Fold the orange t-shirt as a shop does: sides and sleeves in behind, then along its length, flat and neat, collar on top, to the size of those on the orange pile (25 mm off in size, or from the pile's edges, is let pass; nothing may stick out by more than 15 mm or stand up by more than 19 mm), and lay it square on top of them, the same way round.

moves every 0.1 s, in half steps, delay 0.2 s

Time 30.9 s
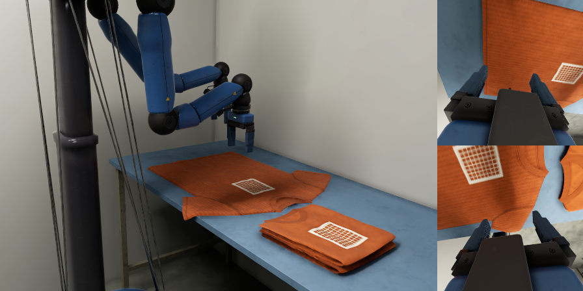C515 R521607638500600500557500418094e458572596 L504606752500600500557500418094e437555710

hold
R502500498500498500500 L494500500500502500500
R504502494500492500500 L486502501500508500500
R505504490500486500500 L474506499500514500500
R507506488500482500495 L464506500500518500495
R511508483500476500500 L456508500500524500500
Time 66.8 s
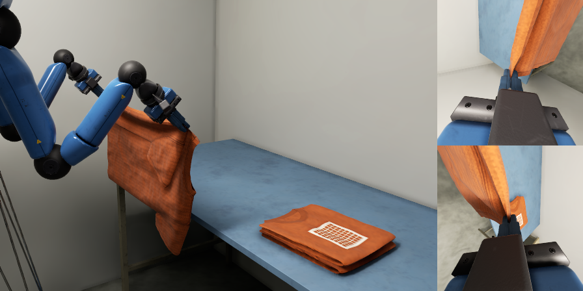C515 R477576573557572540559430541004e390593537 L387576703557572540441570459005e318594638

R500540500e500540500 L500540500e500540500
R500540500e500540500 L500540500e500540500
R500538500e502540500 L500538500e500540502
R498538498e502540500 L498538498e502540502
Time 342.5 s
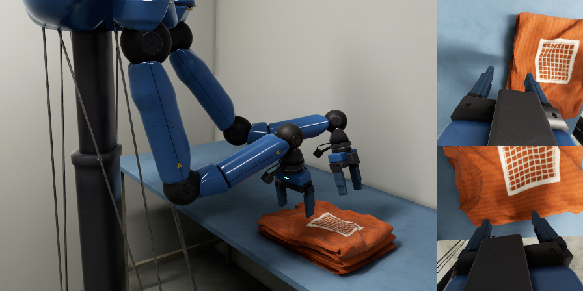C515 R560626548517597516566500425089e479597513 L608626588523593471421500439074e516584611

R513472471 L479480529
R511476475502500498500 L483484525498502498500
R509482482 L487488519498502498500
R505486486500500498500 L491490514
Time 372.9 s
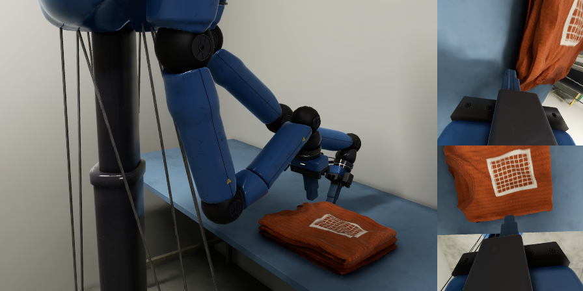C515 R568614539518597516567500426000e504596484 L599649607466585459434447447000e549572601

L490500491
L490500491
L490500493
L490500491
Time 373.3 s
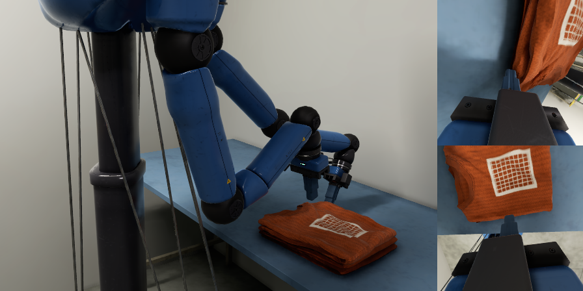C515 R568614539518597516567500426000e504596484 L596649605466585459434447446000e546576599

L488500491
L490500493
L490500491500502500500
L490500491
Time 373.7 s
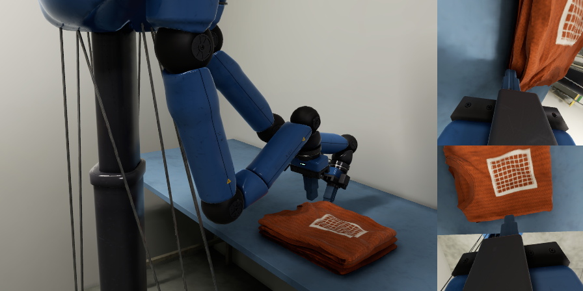C515 R568614539518597516567500426000e504596484 L594649603466585459434447447000e543579597

L490500493
L492500494
L494500494
hold
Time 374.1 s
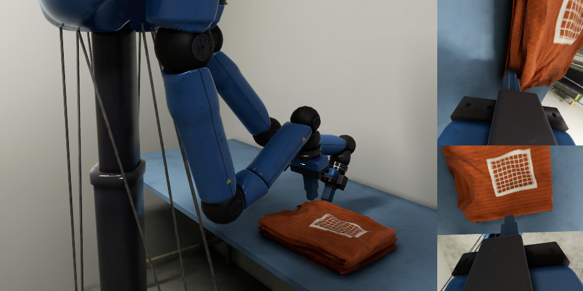C515 R568614539518597516567500426000e504596484 L592649602465585460433447447000e540582595

L498500498
hold
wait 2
L504500504
L508498508
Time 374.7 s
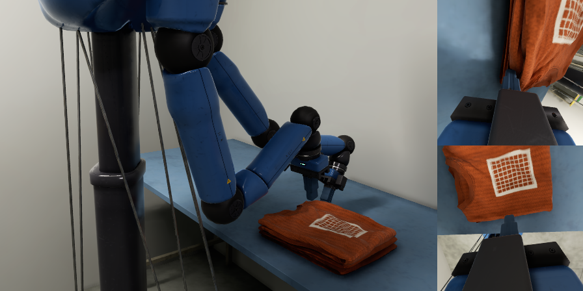C515 R568614539518597516567500426000e504596484 L591649601465585459433447447000e540582595

L513494511
L517490515
L515484515500498496500
L509480516502498492500
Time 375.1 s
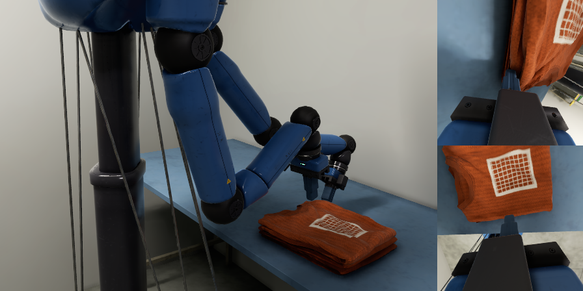C515 R568614539518597516567500426000e504596484 L594648603465585459433447447000e543579597

L505480512507498486500
L502478508509496480500
L500474506509496478500
L500468508511496475500
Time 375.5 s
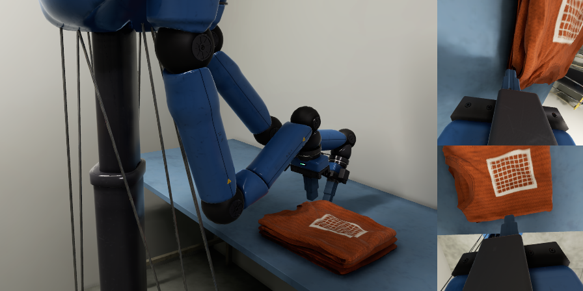C515 R568614539518597516567500426000e504596484 L596644606473588462430455444000e537583596

L500466508509496478500
L500464506507496480500
L500464506507496482500
L500466506507496482500
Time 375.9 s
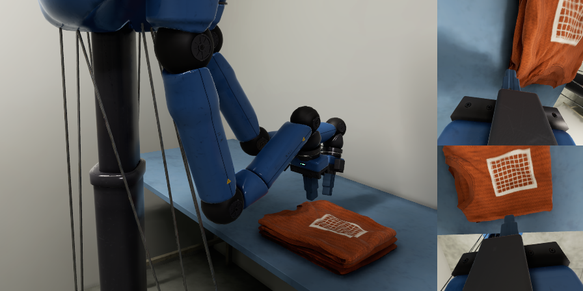C515 R568614539518597516567500426000e504596484 L596637608491594468426472439000e528589593

L500468506507498486500
L498474506505498488500
L500480504503498490500
L500486502502500494500
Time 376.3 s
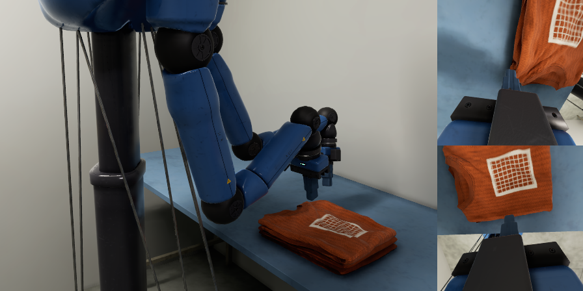C515 R568614539518597516567500426000e504596484 L596629609504596473424485436000e523592591

L500492500502500498500
hold
hold
hold
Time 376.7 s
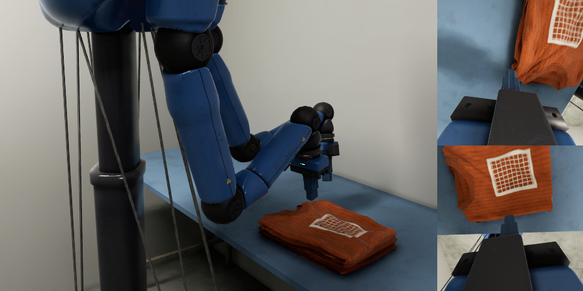C515 R568614539518597516567500426000e504596484 L596627609508597475424490436000e522592590

L496500494
L489502489502500500500
L483504481504500500500
L479504475504500500500
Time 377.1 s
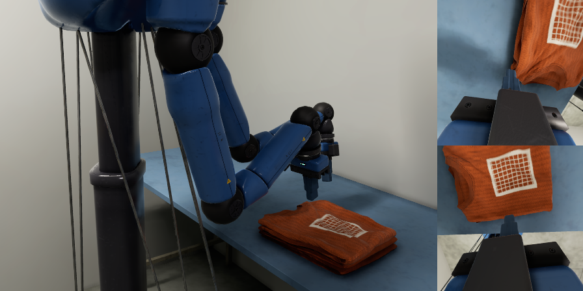C515 R568614539518597516567500426000e504596484 L595627608508597476424490435000e521593589

L472506469506500500500
L468508464506498502500
L468510462506498502500
L468510464508500502500
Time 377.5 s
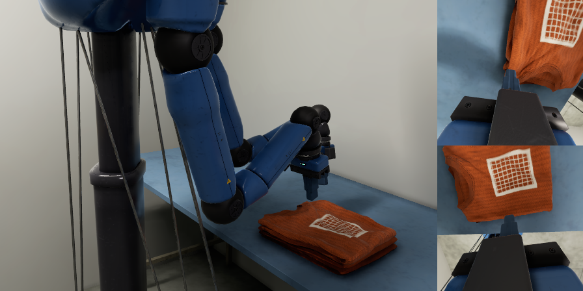C515 R568614539518597516567500426000e504596484 L589629601508598480425493435000e514596584

L470512465508500500500
L470516465510498499500
L472522467512500501500
L475528473512500503500
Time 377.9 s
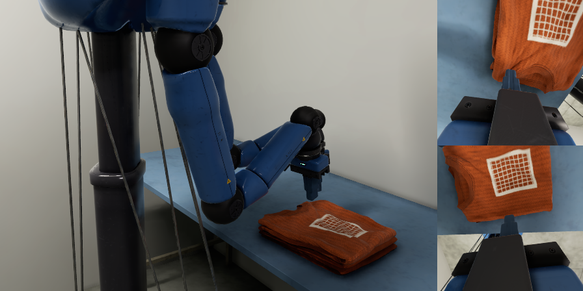C515 R568614539518597516567500426000e504596484 L582632593508599487425497434000e505598579

L481538479508500504500
L487544485504500504500
L492542492504500504500
L496536496
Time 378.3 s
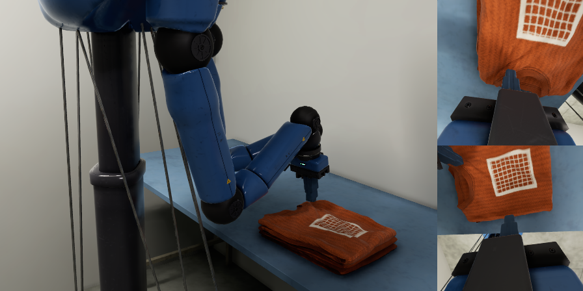C515 R568614539518597516567500426000e504596484 L578640588505600494425500434000e499599576

L498526498502500502500
L498518498
L500510500
hold
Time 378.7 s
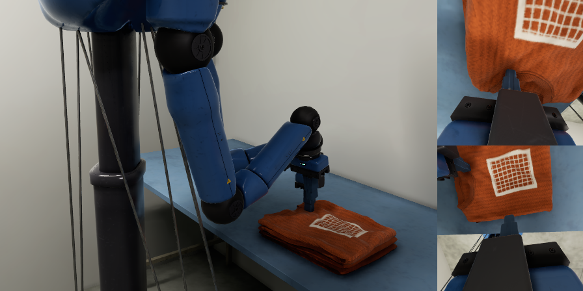C515 R568614539518597516567500426000e504596484 L577646588503600496425500434000e497599576

hold
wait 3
L500502500
L500504500
hold
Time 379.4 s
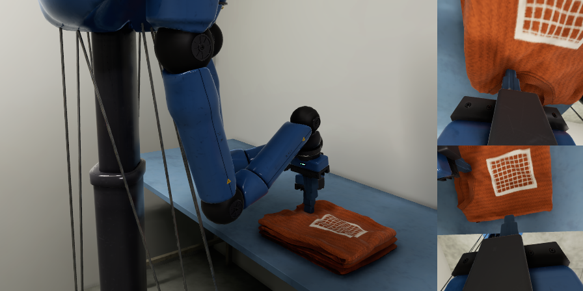C515 R568614539518597516567500426000e504596484 L577647588504600496425500434000e497599576

L500502500
L500504498
L500506498
L500506500
